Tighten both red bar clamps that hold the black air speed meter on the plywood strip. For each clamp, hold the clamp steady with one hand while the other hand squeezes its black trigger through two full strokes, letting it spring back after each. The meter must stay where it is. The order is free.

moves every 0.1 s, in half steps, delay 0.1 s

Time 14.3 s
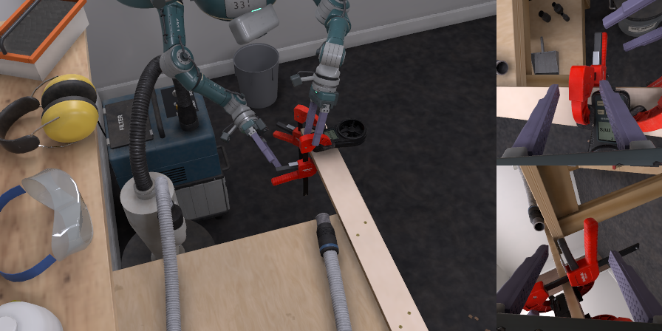C548 R497815530548528417523588542080e430759587 L521787527475589461472532591053e543737605

R523512461502500499492 L498498501502500499500
R519510471
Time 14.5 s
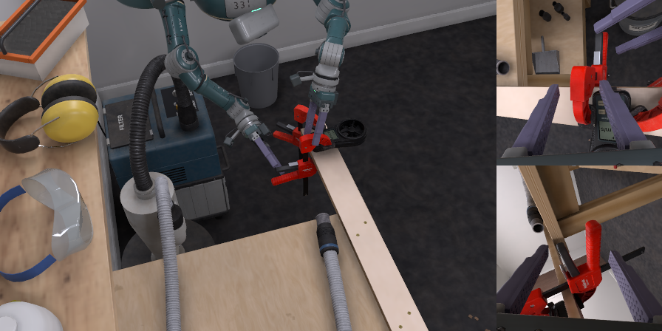C548 R499816526548527417523588542080e434760588 L521786527475589461472532591053e542737605

R511508479500500500469
R505506490502500499500
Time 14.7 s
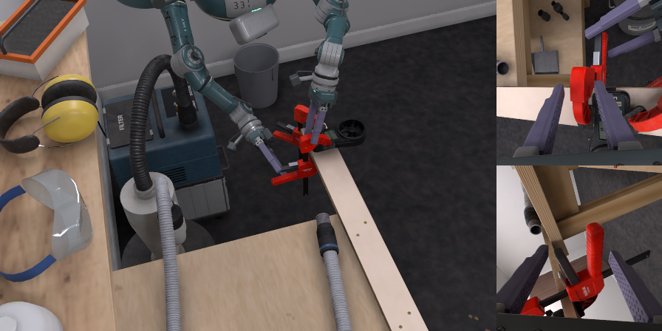C548 R501817522548528417523587543080e437761589 L520786527475589462472531591035e542736605

R501504497503500497460
R498506501508498493500 L500500500500500500494
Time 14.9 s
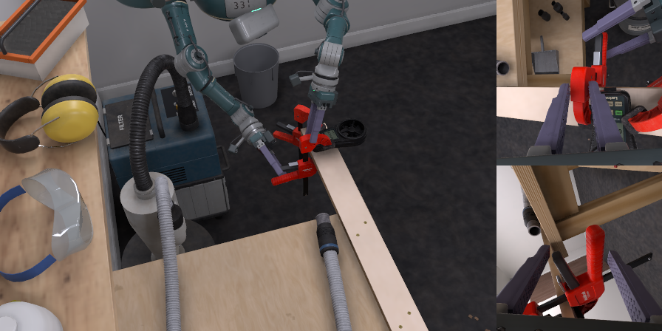C548 R502818521548528417524587543072e439762590 L520786527475589462473532591024e542736605

R498508501511498489490
R498506501512498487490
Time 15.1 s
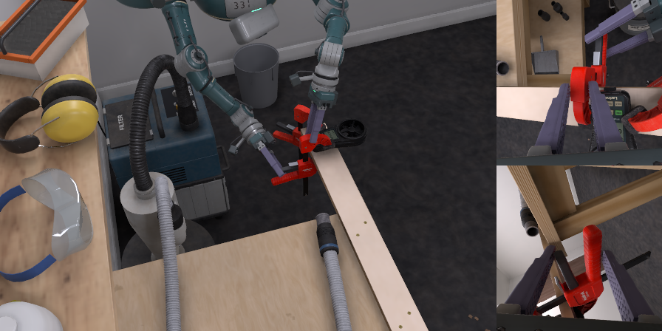C548 R502819521550529418525585546058e439762590 L521786527475589462473531591024e542736605

R497502499513498484490
R497504499514496481490
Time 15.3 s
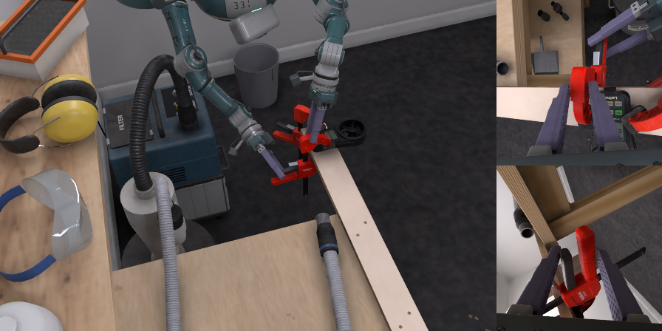C548 R503821522553532421527582550047e438762590 L521786527475589462473531591024e541736605

R501508502515494483490
R501506502515494483490
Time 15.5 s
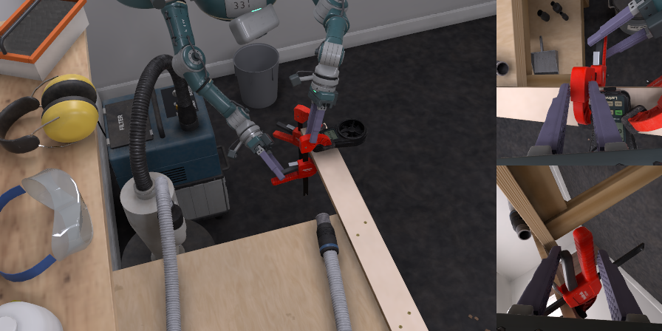C548 R503821522556533424529578555046e437762590 L520786527475589462473531591024e541736605

R501506502514496486490
R501504502511498489490
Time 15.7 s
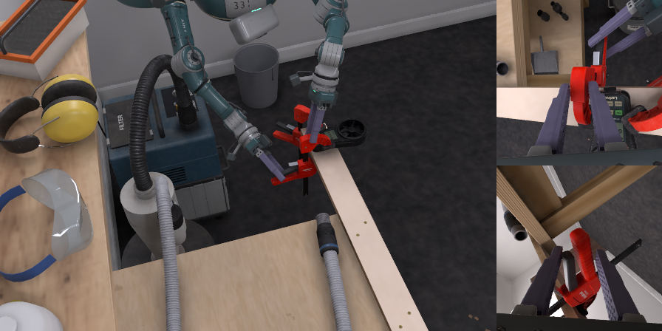C548 R503822522560534427531574560044e436762590 L520786527475589462473531591024e541736605

R499504503506502493490
R499502503
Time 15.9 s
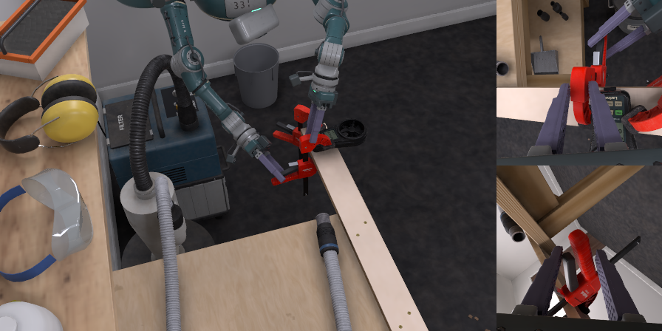C548 R503822522562534429531572562043e436762590 L520786527475589462473531591024e541736605

hold
hold
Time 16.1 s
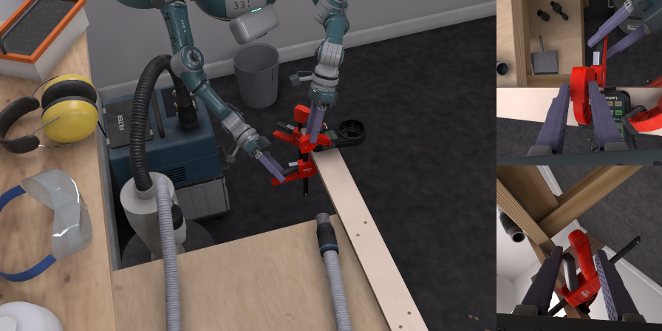C548 R503822522562534429531572562043e436762590 L520786527475589462473531591024e541736605

hold
hold
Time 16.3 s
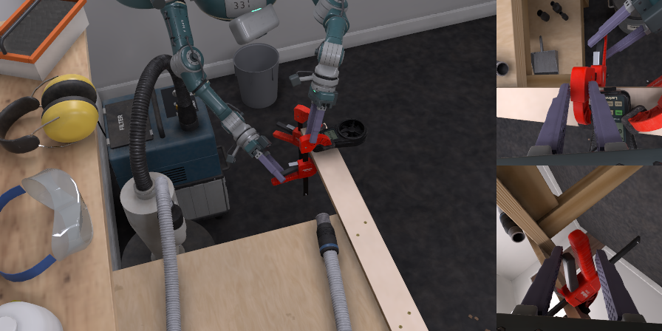C548 R503822522562535429531571562043e436762590 L520786527475589462473531591024e541736605

R498498501501504497515
R497496499496506500525
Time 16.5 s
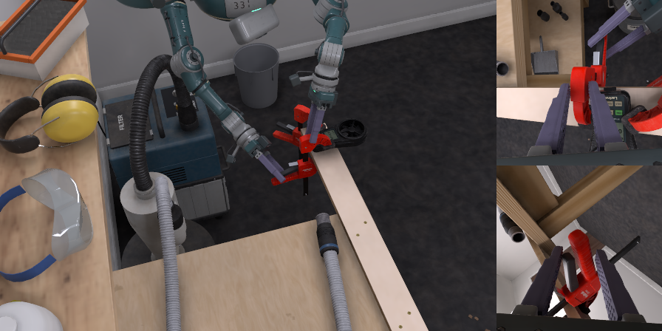C548 R503822522562535429531571562043e436762590 L520786527475589462473531591024e541736605

R497488497486512508500
R495482498475516514529e513496501
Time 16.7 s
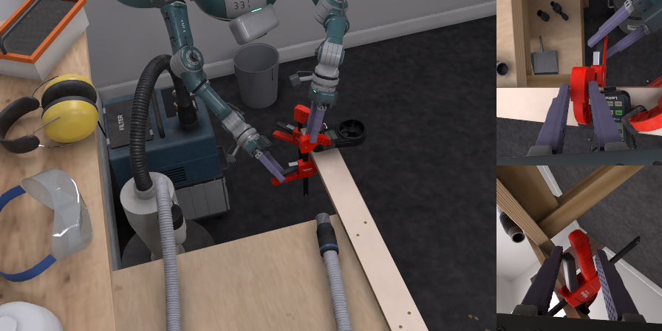C548 R503822522561535429531572562043e436762590 L520786527475589462473531591024e541736605

R495476498471516520500
R498480501474512521523
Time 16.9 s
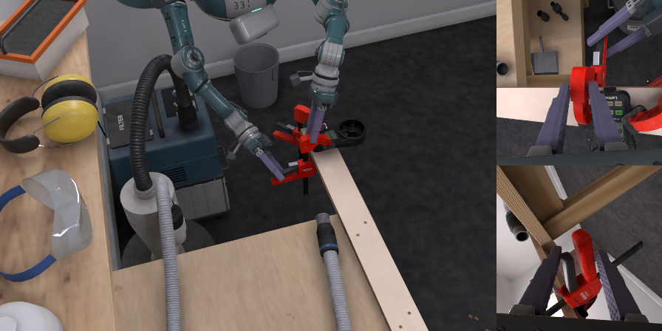C548 R502821521556532423529578555053e437762590 L520786527475589462473531591024e541736605

R501490502484506515500
hold
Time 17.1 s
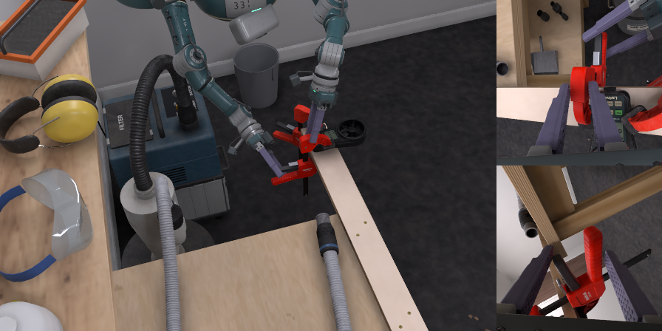C548 R502818521550529418525585546072e439761590 L520786527475589462473531591024e541736605

hold
R498500501500500500474
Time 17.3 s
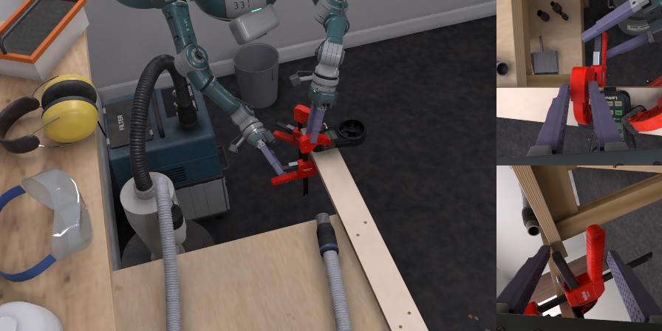C548 R502818521548528417523587543076e439761590 L520786527475589462473531591024e541736605

R498502501501500497500
R500502500503500497464
